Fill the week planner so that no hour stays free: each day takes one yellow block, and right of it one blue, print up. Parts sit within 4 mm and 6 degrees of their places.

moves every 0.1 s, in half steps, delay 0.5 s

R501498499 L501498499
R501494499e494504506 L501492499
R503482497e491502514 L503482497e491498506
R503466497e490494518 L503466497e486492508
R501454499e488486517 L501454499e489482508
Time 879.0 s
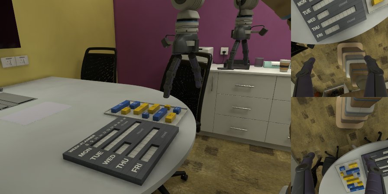C517 R594526451500600500426500433126t500426646i500574647e649446453 L527533386500600500574500568126t500575646i500426647e516451333

R501444499e489478511 L501444499e494474508
R503452497e491472506 L503452497e496472507
R503454497e494464500 L503454497e496470507
R501458499e496462499 L503458500e496472510
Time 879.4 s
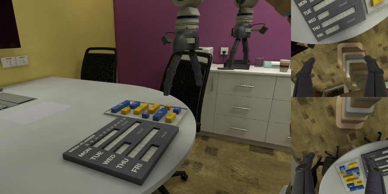C517 R594522451500600500426500432126t500426646i500574647e649446455 L527529386500600500574500568126t500575646i500426647e514450333

R501458499e496460499 L503458500e497470508
R501458499e496460499 L501458499e498466507
R503458497e496460499 L503458497e499464504
R503458497e496460499 L503458497e501462504
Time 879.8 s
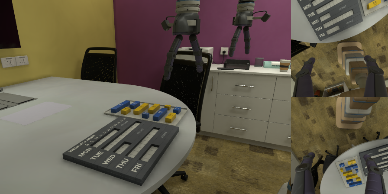C517 R594511451500600500426500433126t500426646i500574647e647439456 L527518386500600500574500568126t500575646i500426647e513443334

R501464499e496464501 L501464499e500464503
R501476499e496472504 L501476499e497472506
L501490499
hold
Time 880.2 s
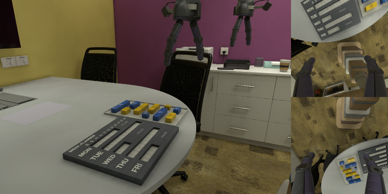C517 R594502451500600500426500433126t500426646i500574647e647430456 L527509386500600500574500568126t500575646i500426647e512435334

hold
hold
hold
B500500501
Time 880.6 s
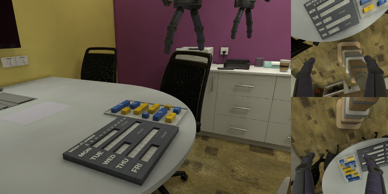C517 R594497451500600500426500432126t500426646i500574647e647424457 L526505386500600500574500568126t500575646i500426647e512430335

B502499506
B505498515
B508497524
B511496534
B513495542
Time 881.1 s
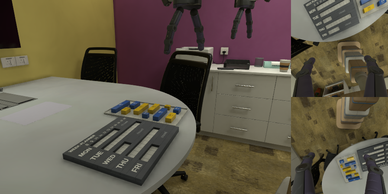C517 R594497451500600500426500432126t500426646i500574647e647424457 L526504386500600500574500568126t500575646i500426647e512430335

B516494550
R503496498 B518493557
B521493565
B523492570
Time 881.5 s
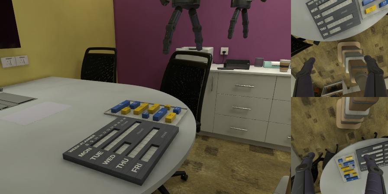C517 R589497452500600500429500430126t500426646i500574647e642424459 L525504384500600500571500571126t500575646i500426647e512430332

B524492573
B525492578
B526491581
B527491581
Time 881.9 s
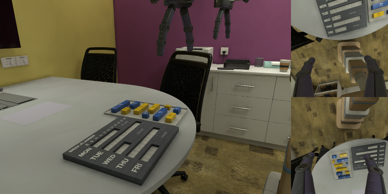C517 R569497452500600500442500418126t500426646i500574647e616424470 L517504374500600500558500582126t500575646i500426647e514430319

B527491581
B526491580
B525492578
B524492574
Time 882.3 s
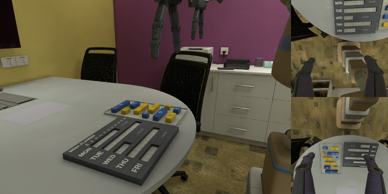C517 R543497447500600500462500407126t500426646i500574647e585424475 L510504359500600500538500593126t500575646i500426647e520430305

B523492570
B521493566
B518494558
B517494552
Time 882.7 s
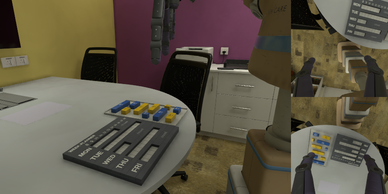C517 R520497437500600500483500401126t500426646i500574647e559424474 L507504345500600500517500599126t500575646i500426647e527430295

B514495543
B511496536
B508496527
B506498517
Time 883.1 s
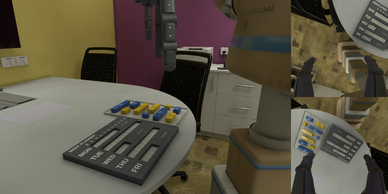C517 R498497421500600500507500400126t500426646i500574647e524424465 L507504328500600500493500600126t500575646i500426647e539430283

hold
hold
hold
hold
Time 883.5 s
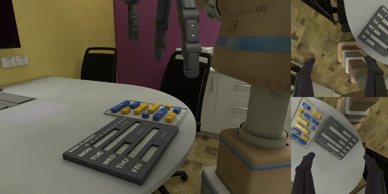C517 R488497410500600500519500402126t500426646i500574647e511424458 L509504319500600500481500598126t500575646i500426647e546430279

hold
hold
hold
hold
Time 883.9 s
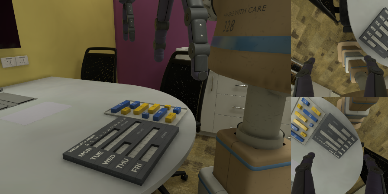C517 R487497408500600500521500402126t500426646i500574647e509424457 L509504317500600500479500598126t500575646i500426647e546430279

E494503
E473513
E443527
E415541
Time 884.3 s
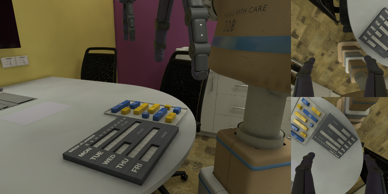C517 R486497408500600500521500402126t500426646i500574647e509424457 L509504317500600500479500598126t500575646i500426647e546430279

E403546
E413542
E442528
hold
hold
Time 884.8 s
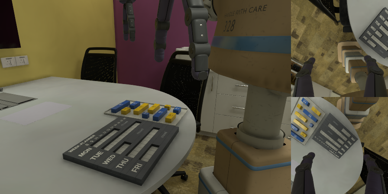C517 R487497408500600500521500402126t500426646i500574647e509424457 L509504317500600500479500598126t500575646i500426647e546430279

hold
hold
hold
hold
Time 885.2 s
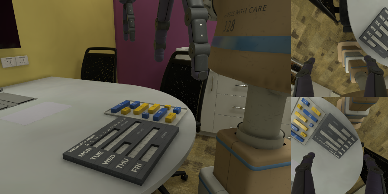C517 R487497408500600500521500402126t500426646i500574647e509424457 L509504317500600500479500598126t500575646i500426647e546430279

R500508510500498500500t500504500i500496500e501500506
R497520523500494500500t500512500i500488500e504498518
R495534538500490500500t500512500e503500530
R494546553500486500500t500510499i500490499e504504540
R493556563500482500500t500507500i500490500e498518550
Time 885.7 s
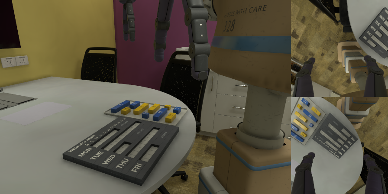C517 R487497408500600500521500402126t500426646i500574647e509424457 L509504317500600500479500598126t500575646i500426647e546430279

R492562570500482500500t500505500i500489500e491532556
R495566575500482500500t500505500i500488500e492538560
R498566577500480500500t500506500i500489500e496538559
R500564578500480502500t500507500i500488500
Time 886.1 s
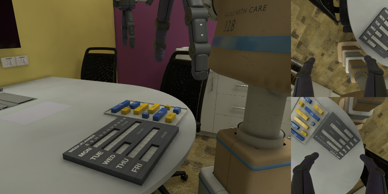C517 R485505416500600500528500404106t500439646i500561647e510424464 L509504317500600500479500598126t500575646i500426647e546430279

R504564577500480502500t500508500i500488500
R508560576500480500500t500508500i500488500
R511562580500480500500t500508500i500488500e509556562
R515560579500480502500t500508500i500495500e515558562
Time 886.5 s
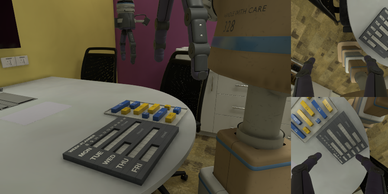C517 R483520432501600500542499409086t500446646i500548647e509432477 L509504317500600500479500598126t500575646i500426647e546430279

R517560580500480502500t500508500i500495500e523560562
R521558579502480501500t500511500i500497500e529560559
R525556580502480501500t500502500i500495499e536556555
R529554577500480502500t500512497i500479494e547554557
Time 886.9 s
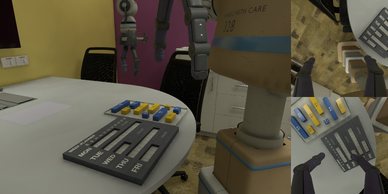C517 R484532447501600499553499416065t500454646i500536647e510439487 L509504317500600500479500598126t500575646i500426647e546430279

R535554578500480500500t500503499i500496499e552558553
R540550579502480500500t500514497i500485496e557558548
R541546578502480501500t500500502i500510503e561550541
R547544577500480502500e571542540
